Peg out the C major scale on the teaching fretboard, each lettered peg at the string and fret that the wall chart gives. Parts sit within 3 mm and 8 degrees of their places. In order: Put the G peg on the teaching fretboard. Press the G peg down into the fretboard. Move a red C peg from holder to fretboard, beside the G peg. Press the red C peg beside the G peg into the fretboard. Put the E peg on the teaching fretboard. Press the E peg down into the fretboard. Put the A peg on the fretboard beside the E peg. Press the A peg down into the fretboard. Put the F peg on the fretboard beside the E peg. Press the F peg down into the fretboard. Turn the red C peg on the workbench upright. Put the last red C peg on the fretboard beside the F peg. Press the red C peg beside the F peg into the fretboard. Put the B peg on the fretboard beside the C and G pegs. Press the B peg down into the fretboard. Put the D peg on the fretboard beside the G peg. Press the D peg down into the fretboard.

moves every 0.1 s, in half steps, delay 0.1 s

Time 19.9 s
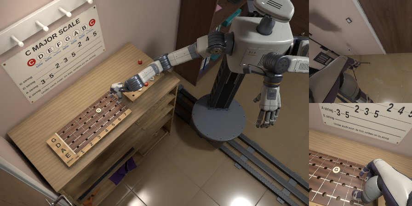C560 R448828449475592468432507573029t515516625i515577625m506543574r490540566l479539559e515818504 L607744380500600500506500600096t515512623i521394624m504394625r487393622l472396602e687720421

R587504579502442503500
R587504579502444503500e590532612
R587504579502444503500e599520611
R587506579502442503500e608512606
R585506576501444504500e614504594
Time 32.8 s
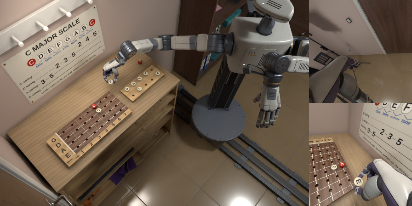C560 R437815468498592460400501509012t515528624i515566625m507545563r490542557l478541551e520809537 L607744380500600500505500600096t515512623i521394624m504394625r487393622l472396602e687720421

R413512463500510503500r500501499
R438526475500508503500
R466524489
hold
hold
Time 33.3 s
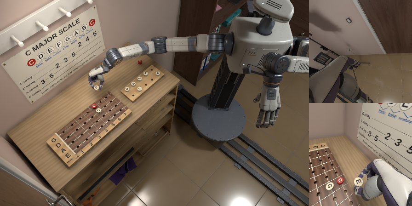C560 R420818460495592461401501515012t515528624i515566625m507545563r490543556l478541551e510801524 L607744380500600500505500600096t515512623i521394624m504394625r487393622l472396602e687720421

hold
B500499501
B496494507
B487485519
B477474533
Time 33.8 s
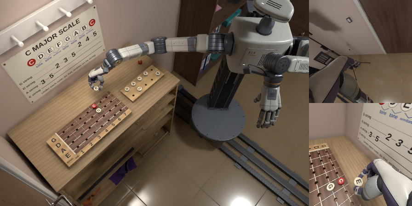C560 R420818458495592461401500514012t515528624i515566625m507545563r490543556l478541551e509801524 L608744380500600500504500600096t515512623i521394624m504394625r487393622l472396602e687720422

R495502506 B468465545
B461459554
B456456559
B454458560
B454462558
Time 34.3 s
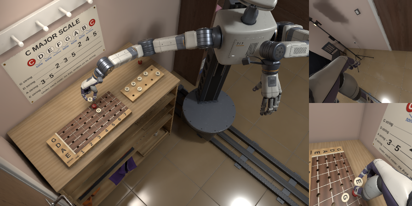C560 R413819439502592461400500496012t515528624i515566625m507545563r490543556l478541551e491801519 L612744396500600500486500599096t515512623i521394624m504394625r487393622l472396602e683720448

B457468552
B464475543
B474483531
B486491517
hold
